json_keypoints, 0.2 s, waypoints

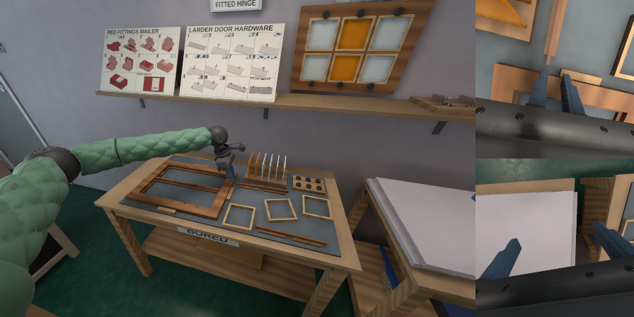R 485 -560 286, 0 0 -100, 0 100 0, 110. L 774 99 67, -4 -28 -96, -99 14 0, 20. Base. Head 6 32. Camera 148 6 570, 84 9 -54, 10 -99 0
{"right": {"points": [485.0, -560.0, 406.2, 484.8, -625.0, 286.1, 484.7, -495.0, 286.2]}, "left": {"points": [778.4, 131.6, 182.8, 754.0, 101.5, 67.5, 793.7, 95.8, 67.5]}, "base": [0.0, 0.0, 0.000], "head": [0.103, 0.559]}

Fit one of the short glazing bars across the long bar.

{"right": {"points": [484.9, -559.9, 406.1, 484.7, -624.7, 286.0, 484.7, -494.7, 286.2]}, "left": {"points": [781.8, 93.0, 176.2, 757.2, 59.8, 61.8, 796.9, 54.3, 61.9]}, "base": [-0.1, -0.2, 0.000]}
